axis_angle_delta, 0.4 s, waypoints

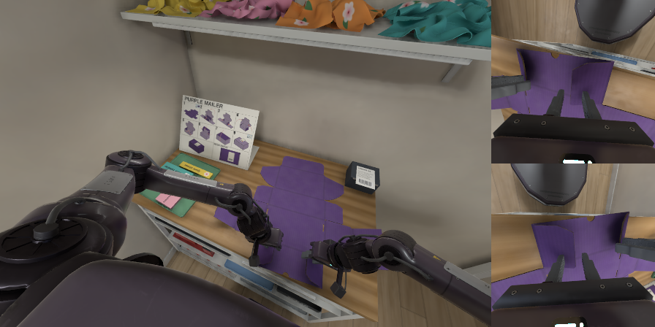R 385 -87 47, 5 38 -92, -13 92 37, 33. L 367 43 47, 15 -35 -93, -11 93 -36, 34. Base. Camera 128 34 725, 61 29 -74, 43 -90 0

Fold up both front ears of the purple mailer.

right position: 0.2 -2.6 1.6; rotation: -0.36 -0.91 -0.22 17.1
left position: -0.5 2.5 1.7; rotation: 0.56 -0.79 0.22 16.7
